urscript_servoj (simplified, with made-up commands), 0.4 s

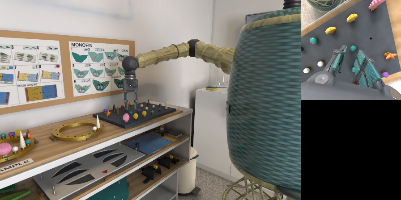R joints 120 63 56 117 98 78 -57, 644 -344 900, 0 0 -100, 96 26 0, 33. Torso joints 567. Base. Camera 332 661 1162, 19 -96 -21, -98 -20 0
servoj([2.0881, 1.1062, 0.9782, 2.0390, 1.7180, 1.3627, -0.9872])
rq_move(179)
set_torso([0.567])
set_base([0.000, 0.000, 0.0000])

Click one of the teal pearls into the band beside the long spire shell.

servoj([2.0819, 1.1031, 0.9746, 2.0387, 1.7117, 1.3543, -0.9836])
set_base([0.000, 0.000, 0.0001])
